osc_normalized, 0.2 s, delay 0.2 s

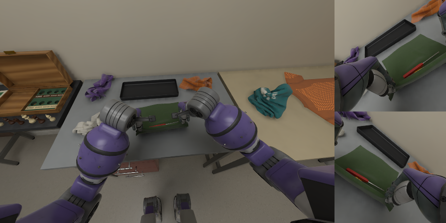R 402 -102 887, -17 -2 -99, 98 10 -17, 0, tips 15 42 125, 23 53 126, 4 49 126, -13 47 121. L 382 96 888, -17 -2 -99, -98 -10 17, 0, tips 15 -39 125, 21 -51 126, 4 -49 125, -12 -47 121. Base. Head -5 55. Camera 143 -6 1341, 57 -5 -82, -9 -100 0

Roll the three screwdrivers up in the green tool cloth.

[0.030, 0.003, -0.006, -0.011, 0.029, 0.014, 1.00, 0.000, 0.000, 0.000, 0.000, 0.000, 0.000, 0.000, 0.000, 0.000, 0.000, 0.000, 0.000, 0.024, 0.004, -0.006, 0.002, 0.028, 0.000, 1.00, 0.000, 0.000, 0.000, 0.000, 0.000, 0.000, 0.000, 0.000, 0.000, 0.000, 0.000, 0.000, 0.000, 0.000, 0.000, 0.000, 0.000]
